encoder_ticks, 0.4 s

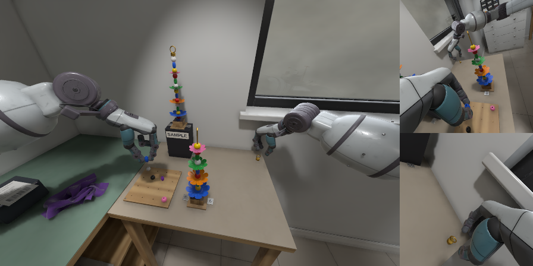R joints 110 50 -71 99 63 -65 17, 852 -208 861, 7 -12 -99, 86 50 1, 32, tips 21 32 153, 34 84 154, 9 84 154. L joints 110 76 -60 124 108 -69 -8, 577 253 975, -11 -7 -99, -54 84 0, 0, tips 21 -44 153, 24 -72 154, 9 -56 78. Torso joints 293. Base. Head 10 30. Camera 263 16 1268, 85 15 -50, 17 -99 0
3302,2614,1241,3176,2769,1310,2240,32,21,32,153,34,84,154,9,84,154,3305,2911,1362,3455,3277,1260,1959,0,21,-44,153,24,-72,154,9,-56,78,293,0,0,2048,2160,2388

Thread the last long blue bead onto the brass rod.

3301,2614,1240,3175,2769,1311,2240,31,22,32,153,34,85,155,9,85,154,3395,2809,1391,3428,3318,1168,2015,0,23,-56,149,26,-60,151,9,-56,78,294,0,0,2048,2160,2388
